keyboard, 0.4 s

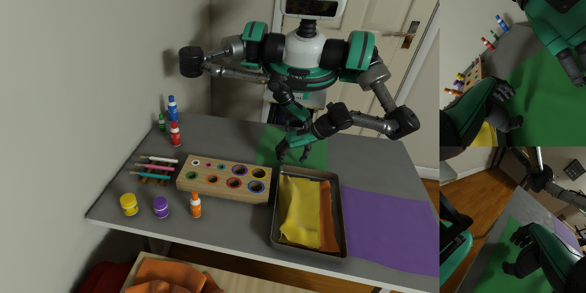R 306 606 883, 0 100 0, 96 0 -29, 48, tips 15 15 124, 21 79 125, 4 79 125, -12 79 122, -28 81 109. L 256 605 720, -1 100 0, 95 1 -30, 49, tips 15 -15 124, 21 -79 125, 4 -79 125, -13 -80 121, -28 -81 109. Base. Camera 630, 1 61 79, 100 -1 0

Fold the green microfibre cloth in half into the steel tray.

R> f1 w1 L> f2
